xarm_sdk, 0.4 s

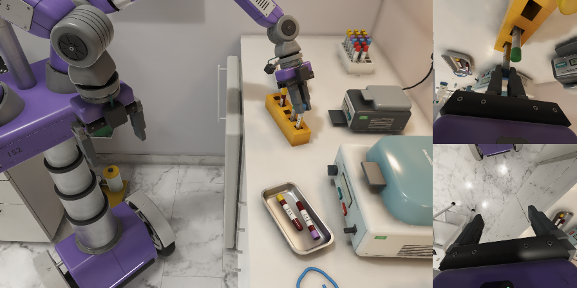R 429 27 270, 0 0 -100, 0 100 0, 94. L 508 555 124, 56 -12 -82, 21 98 0, 16. Camera 898 -142 714, -53 49 -69, 68 73 -1
right.set_servo_cartesian([428.6, 27.4, 269.5, -180.0, 0.0, -180.0])
right.set_gripper_position(850)
left.set_servo_cartesian([508.0, 555.0, 124.4, 179.8, 34.9, 167.8])
left.set_gripper_position(149)

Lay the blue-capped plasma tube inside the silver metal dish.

right.set_servo_cartesian([428.6, 27.3, 269.6, -180.0, 0.0, -180.0])
left.set_servo_cartesian([507.7, 555.2, 164.4, 180.0, 34.9, 167.8])
left.set_gripper_position(96)
